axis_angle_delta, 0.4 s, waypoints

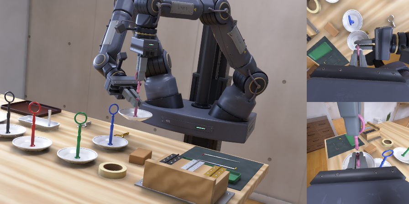R 536 -75 934, 47 79 -38, 86 -51 1, 9. L 536 -74 1019, 0 0 -100, -71 -70 0, 4. Camera 1754 424 1223, -92 -34 -21, -36 92 12

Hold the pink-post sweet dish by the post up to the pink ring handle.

right position: -0.1 0.1 0.0; gripper: 0.0
left position: -0.1 0.0 -1.1; gripper: 0.0
